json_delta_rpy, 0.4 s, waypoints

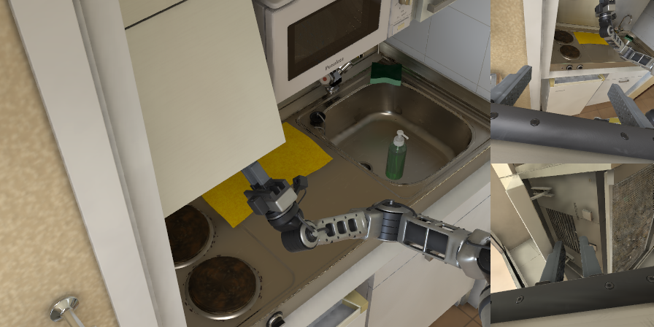R 579 -309 1332, 55 -31 77, 56 -56 -62, 22. L 436 330 1296, 34 -88 -34, -93 -37 3, 110. Camera 433 651 2306, 10 -69 -71, -99 -10 -5

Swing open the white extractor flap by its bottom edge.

{"right": {"position": {"x": -42.2, "y": 42.1, "z": 20.0}, "rotation": {"roll": 1.5, "pitch": 1.4, "yaw": 0.0}}, "left": {"position": {"x": -0.5, "y": 0.2, "z": -0.4}}}
